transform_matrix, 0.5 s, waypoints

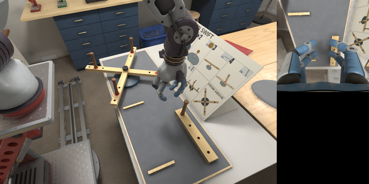R 668 -158 173, -1 1 -100, 100 1 -1, 32, tips 19 -24 146, 18 24 146, -18 24 146, -18 -24 146. Base. Camera 448 -479 608, 20 63 -75, 94 -35 -4
matrix: -0.009 1.000 -0.007 0.668 1.000 0.009 0.007 -0.158 0.007 -0.007 -1.000 0.173; gripper: 0.032; thumb: 0.019 -0.024 0.146; index: 0.018 0.024 0.146; middle: -0.018 0.024 0.146; ring: -0.018 -0.024 0.146
base: 0.000 0.000 0.000

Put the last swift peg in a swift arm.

matrix: -0.009 1.000 -0.001 0.735 1.000 0.009 0.003 -0.208 0.003 -0.001 -1.000 0.153; middle: -0.018 0.023 0.146; ring: -0.018 -0.023 0.147
